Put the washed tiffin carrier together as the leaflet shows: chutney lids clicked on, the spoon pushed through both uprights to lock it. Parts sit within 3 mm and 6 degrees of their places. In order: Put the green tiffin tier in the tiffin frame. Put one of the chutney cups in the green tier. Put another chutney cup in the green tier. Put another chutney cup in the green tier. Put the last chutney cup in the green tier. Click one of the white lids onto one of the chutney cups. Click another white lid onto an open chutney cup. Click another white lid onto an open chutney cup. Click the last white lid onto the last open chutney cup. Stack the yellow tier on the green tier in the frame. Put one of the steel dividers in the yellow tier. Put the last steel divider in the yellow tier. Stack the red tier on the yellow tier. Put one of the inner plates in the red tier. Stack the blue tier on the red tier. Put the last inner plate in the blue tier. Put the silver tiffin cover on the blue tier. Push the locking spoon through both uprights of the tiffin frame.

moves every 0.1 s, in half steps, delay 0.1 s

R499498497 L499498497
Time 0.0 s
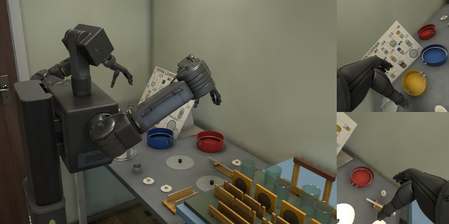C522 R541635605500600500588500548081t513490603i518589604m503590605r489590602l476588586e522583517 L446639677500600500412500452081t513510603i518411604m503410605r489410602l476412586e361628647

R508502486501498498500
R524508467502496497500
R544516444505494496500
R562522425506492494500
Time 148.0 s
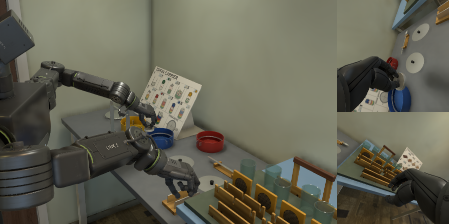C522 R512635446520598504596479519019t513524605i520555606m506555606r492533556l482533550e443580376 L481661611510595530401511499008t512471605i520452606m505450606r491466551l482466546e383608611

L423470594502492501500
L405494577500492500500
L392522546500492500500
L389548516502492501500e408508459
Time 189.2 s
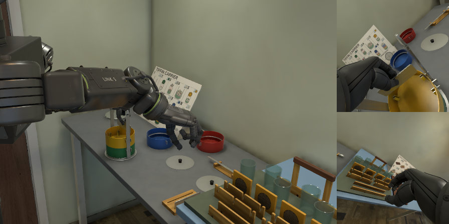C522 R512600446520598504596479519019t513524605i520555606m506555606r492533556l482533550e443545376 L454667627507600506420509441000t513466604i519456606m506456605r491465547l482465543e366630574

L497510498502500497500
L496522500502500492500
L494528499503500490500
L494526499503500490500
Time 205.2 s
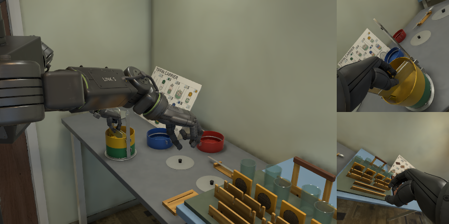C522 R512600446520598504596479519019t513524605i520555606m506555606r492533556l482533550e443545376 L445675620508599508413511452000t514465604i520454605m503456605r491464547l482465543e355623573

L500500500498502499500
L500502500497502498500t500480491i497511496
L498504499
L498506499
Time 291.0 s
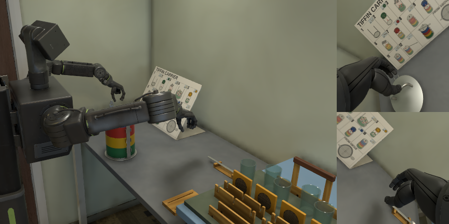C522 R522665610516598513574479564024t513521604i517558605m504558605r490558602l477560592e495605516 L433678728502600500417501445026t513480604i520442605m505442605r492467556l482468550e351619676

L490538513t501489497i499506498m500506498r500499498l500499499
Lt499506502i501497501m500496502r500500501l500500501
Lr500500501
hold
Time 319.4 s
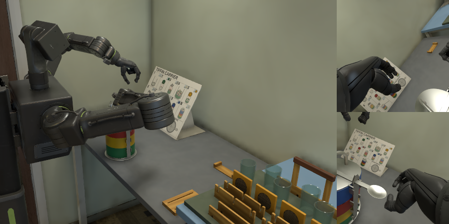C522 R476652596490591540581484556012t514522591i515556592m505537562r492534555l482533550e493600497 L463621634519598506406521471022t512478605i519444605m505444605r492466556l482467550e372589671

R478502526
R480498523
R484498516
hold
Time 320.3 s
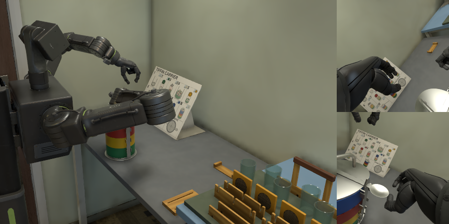C522 R472653601491591540581484556012t514522591i515556592m505537562r492534555l482533550e494601506 L463621634519598506406521471022t512478605i519444605m505444605r492466556l482467550e372589671

R541484441e488498412
R546472432e480498398
R550462430
R549456431
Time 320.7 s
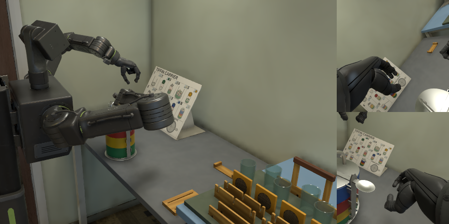C522 R478651593491591540581484556012t514522591i515556592m505537562r492534555l482533550e492600493 L463621634520598506406521471022t512478605i519444605m505444605r492466556l482467550e372589671

R540460442
R530468457
R517480475
hold
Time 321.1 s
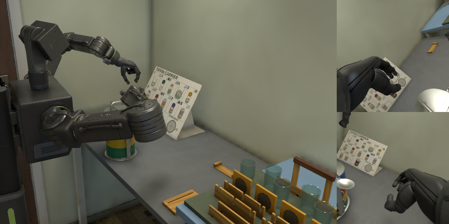C522 R486644582491591540581484556012t514522591i515556592m505537562r492534555l482533550e487601477 L463620634520598506406521471022t512478605i519444605m505444605r492466556l482467550e372589671

hold
hold
L482492519
L463484541
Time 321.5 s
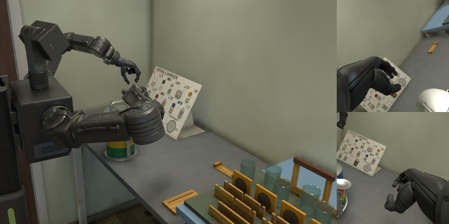C522 R487643581490591540581484556012t514522591i515556592m505537562r492534555l482533550e486601476 L463621634519598506406520471022t512478605i519444605m505444605r492466556l482467550e372589671

L445478563
L435474576
L431472583
L432472581
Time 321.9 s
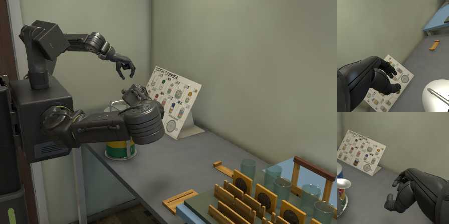C522 R487643581490591540581484556012t514522591i515556592m505537562r492534555l482533550e486601476 L455617643520598506406521471022t512478605i519444605m505443605r492466556l482467550e361595673

L443476566
L458482549
L475490527
hold
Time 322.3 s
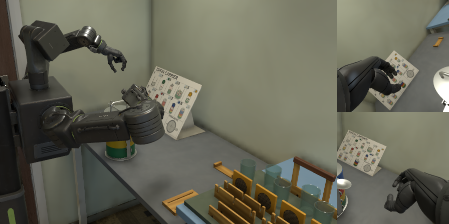C522 R487643581491591540581484556012t514522591i515556592m505537562r492534555l482533550e486601476 L445613656520598506406521472022t512478605i519444605m505443605r492466556l482467550e350604674

hold
hold
hold
hold
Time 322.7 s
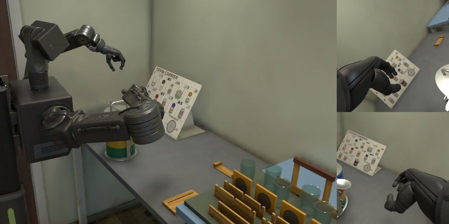C522 R487643581491591540581484556012t514522591i515556592m505537562r492534555l482533550e486601476 L444613657520598506406521472022t512478605i519444605m505443605r492466556l482467550e349605674

hold
hold
hold
hold
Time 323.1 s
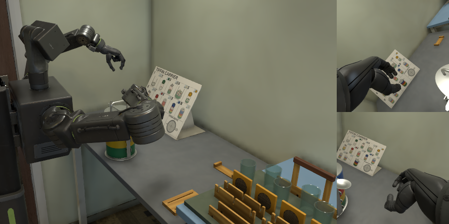C522 R487643581491591540581484556012t514522591i515556592m505537562r492534555l482533550e486601476 L444613657520598506406521471022t512478605i519444605m505443605r492466556l482467550e349605674

hold
hold
hold
hold
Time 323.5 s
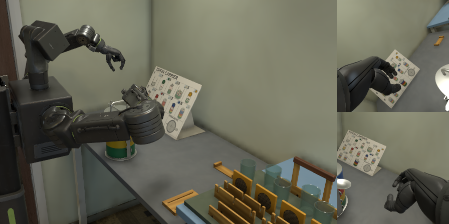C522 R487643581491591540581484556012t514522591i515556592m505537562r492534555l482533550e486601476 L444613657520598506406520471022t512478605i519444605m505443605r492466556l482467550e349605674

done
